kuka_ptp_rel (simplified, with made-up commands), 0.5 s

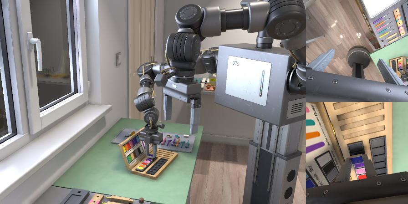R joints 58 62 -94 118 -67 -28 109, 342 -382 51, 1 0 -100, -52 85 0, 30. L joints 129 10 -128 75 -72 44 149, 598 177 457, 0 0 -100, 0 -100 0, 110. Torso joints 807. Base. Camera 1089 809 756, -51 -81 -29, -85 53 2

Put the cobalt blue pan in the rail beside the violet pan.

R: PTP_REL {A1 -1.00, A2 -0.55, A3 -0.08, A4 -1.36, A5 1.15, A6 0.08, A7 -1.17}
R: GRIP(27.4)
